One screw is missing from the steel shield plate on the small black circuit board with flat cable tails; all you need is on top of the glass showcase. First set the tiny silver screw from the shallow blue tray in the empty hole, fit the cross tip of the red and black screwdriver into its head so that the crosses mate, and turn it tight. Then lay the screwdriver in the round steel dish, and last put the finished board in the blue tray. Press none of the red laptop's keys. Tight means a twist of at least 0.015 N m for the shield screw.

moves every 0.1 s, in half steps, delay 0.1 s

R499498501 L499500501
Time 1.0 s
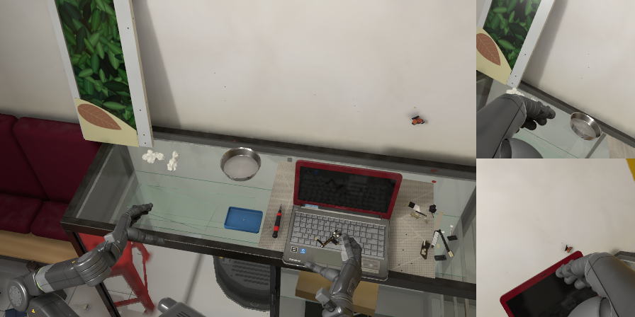C548 R539779420462532587584472547096t515488623i521606624m504606625r487607622l472604602e585822331 L423790454581545538538510408096t515512623i521394624m504394625r487393622l472396602e333821421

R499494501e500494497 L499494501
R499480499e498480493 L499480499e509492508
R499464499e497456480 L499462499e516480512
R500450500e488422448 L500450500e517468514
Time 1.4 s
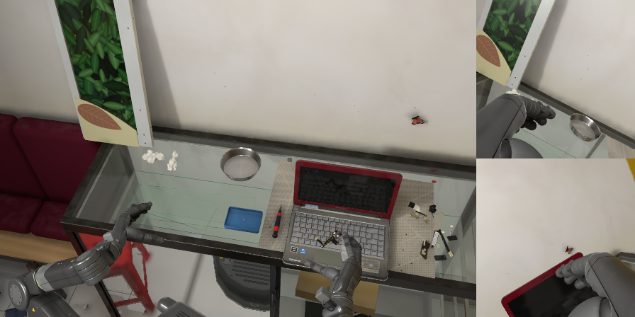C548 R539776420462532587584472547096t515488623i521606624m504606625r487607622l472604602e585820330 L423788453581545538538510408096t515512623i521394624m504394625r487393622l472396602e334820421

R499440501e475386413 L501442501e520460514
R499446501e480404437 L499450501e516464509
R499454501e492440479 L499456501e510466504
R500458506e498454496 L500458506e509466503
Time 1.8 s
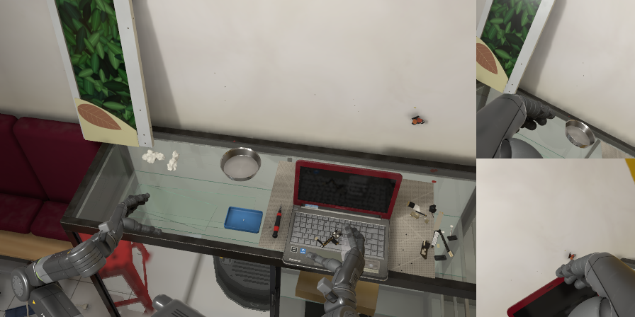C548 R539765420462532587584472547096t515488623i521606624m504606625r487607622l472604602e581801318 L423777453581545538538510408096t515512623i521394624m504394625r487393622l472396602e337813424

R502456507e500454500 L502456507e509464505
R500460506e501458501 L500462506e510470507
R499472504e511490527 L500474503e506480503
Re512510534 Le506492503
